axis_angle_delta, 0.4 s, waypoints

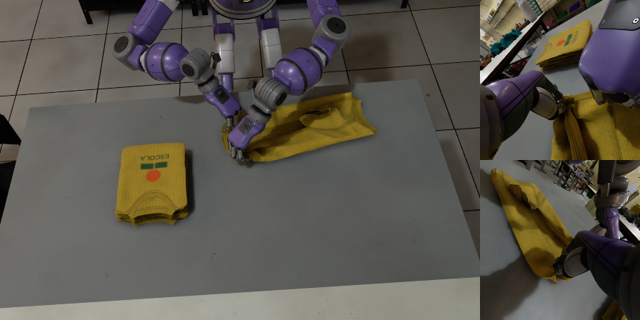R 534 -100 41, 1 0 -100, 73 68 1, 0, tips 13 41 125, 22 48 125, 1 51 126, -13 47 122. L 651 -79 42, 0 -1 -100, -56 83 0, 0, tips 18 -44 122, 22 -60 127, 4 -56 125, -12 -50 122. Base. Camera 1510 -95 1237, -57 1 -82, 9 99 -6

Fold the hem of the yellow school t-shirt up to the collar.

right position: -0.5 2.1 4.3; rotation: -0.11 0.11 -0.99 1.7; thumb: 0.9 4.5 -2.7; index: -0.4 -2.5 -1.4; middle: 0.4 -1.6 -0.9; ring: 0.0 0.0 0.0
left position: -0.3 2.1 4.3; rotation: 0.17 -0.21 -0.96 1.3; thumb: 0.3 -3.5 -2.2; index: -0.3 2.9 -1.3; middle: 0.1 1.4 -0.7; ring: 0.0 0.1 0.0
